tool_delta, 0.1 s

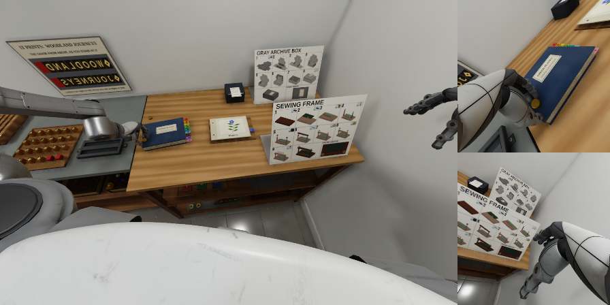R 529 310 284, 0 100 0, 16 0 99, 104, tips 9 -10 133, 25 112 135, 7 113 135, -11 113 131. L -441 629 477, -1 100 1, -16 1 -99, 33, tips 15 -26 134, 26 -76 135, 7 -76 135, -11 -44 71. Base. Head 9 57. Camera 1564, 0 84 54, 100 0 0

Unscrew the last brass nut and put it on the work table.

R500500500 L499498502500500499495t501495500i500503500m500504500r500500499 B500500500
